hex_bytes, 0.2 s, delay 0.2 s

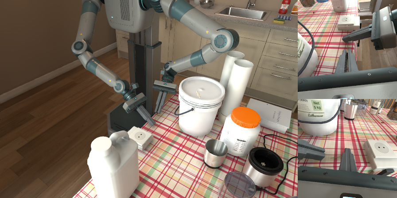R 19 720 764, 64 49 -59, -67 -1 -74, 0. L 50 704 843, -30 61 -74, -93 0 38, 6. Camera 736, 0 59 80, 100 0 0

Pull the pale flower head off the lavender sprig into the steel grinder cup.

80C8027FA800800800FFF8A27CC8108808027ECF83
